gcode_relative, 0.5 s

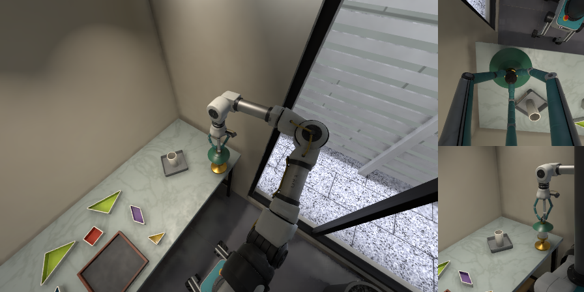R 499 -440 209, 0 0 -100, 26 97 0, 25, tips 0 -19 199, 18 8 198, -15 11 198. Base. Camera 129 -63 975, 41 -42 -81, -72 -70 0

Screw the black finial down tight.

G91 G1 X-12.2 Y5.8 Z46.0 A-3.6 B-3.9 C4.4 S42.5
M100 (thumb) 0.0 -8.1 1.1
M100 (index) 6.3 4.3 1.2
M100 (middle) -6.9 2.3 1.1
